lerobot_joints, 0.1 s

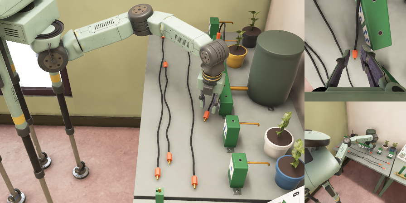R joints -40 103 88 77 84 100 -125, 822 40 56, 0 13 -99, 100 -2 0, 30. Torso joints 559. Base. Camera 939 -894 905, -25 70 -67, 95 33 -1
{"j1.pos": -40.0, "j2.pos": 103.1, "j3.pos": 87.8, "j4.pos": 76.5, "j5.pos": 83.6, "j6.pos": 99.6, "j7.pos": -125.2, "grip.pos": 25, "t1.pos": 558.7, "forward.pos": 0.0, "left.pos": 0.0, "turn_left.pos": 0.0}

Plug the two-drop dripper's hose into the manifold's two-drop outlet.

{"j1.pos": -40.4, "j2.pos": 102.8, "j3.pos": 87.7, "j4.pos": 77.0, "j5.pos": 83.8, "j6.pos": 99.2, "j7.pos": -125.0, "grip.pos": 25, "t1.pos": 558.7, "forward.pos": 0.0, "left.pos": 0.0, "turn_left.pos": 0.0}
